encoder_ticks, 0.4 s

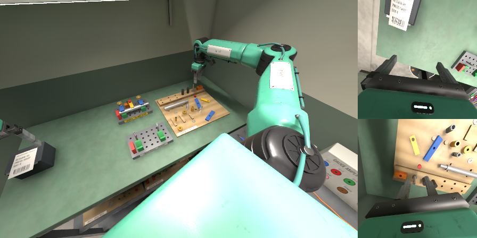R joints 106 68 -112 72 -82 85 -12, 603 -623 1006, -1 0 -100, -24 97 0, 40. L joints 98 48 -87 105 -82 98 -123, 566 237 1093, 0 0 -100, 0 -100 0, 110. Torso joints 649. Base. Head -40 48. Camera 116 -52 1438, 51 -43 -75, -64 -77 0
3253,2824,771,2863,1114,3016,1913,40,3167,2598,1062,3243,1112,3159,652,110,649,0,0,2048,1595,2597

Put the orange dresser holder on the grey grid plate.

3202,2775,780,2685,1141,2996,2062,40,3167,2598,1062,3243,1112,3159,653,110,649,0,0,2048,1595,2597
